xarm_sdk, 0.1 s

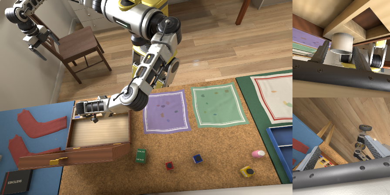R 400 -340 270, 0 0 -100, -95 -31 0, 110. L 356 104 62, -68 19 -71, -27 -96 0, 59. Base. Camera 451 545 793, -26 -42 -87, -66 73 -16
right.set_servo_cartesian([400.4, -340.4, 270.0, 179.9, 0.2, -71.8])
right.set_gripper_position(850)
left.set_servo_cartesian([356.5, 104.0, 61.8, 179.8, 44.5, -16.0])
left.set_gripper_position(455)
base.move(0.0, 0.0, 0.0)

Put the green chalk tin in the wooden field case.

right.set_servo_cartesian([400.3, -340.4, 270.1, 179.9, 0.2, -71.8])
left.set_servo_cartesian([356.5, 105.0, 89.9, 179.7, 44.5, -16.0])
base.move(0.0, -0.1, 0.0)
